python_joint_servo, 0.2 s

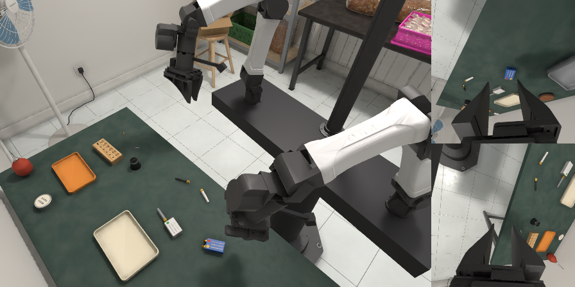R joints -23 -9 118 58 74 49, 323 -328 169, 30 16 -94, 89 31 34, 34. L joints 24 26 89 41 79 -11, 455 100 104, 29 -33 -90, 62 78 -9, 53. Camera 706 284 741, -42 -53 -74, -79 61 1
right.servo_j([-0.405, -0.157, 2.054, 1.020, 1.300, 0.849])
right.gripper.move(0.034)
left.servo_j([0.416, 0.462, 1.559, 0.707, 1.384, -0.191])
left.gripper.move(0.053)

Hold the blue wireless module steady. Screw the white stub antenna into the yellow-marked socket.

right.servo_j([-0.305, -0.078, 2.002, 0.990, 1.281, 0.649])
left.servo_j([0.406, 0.583, 1.482, 0.624, 1.358, -0.317])
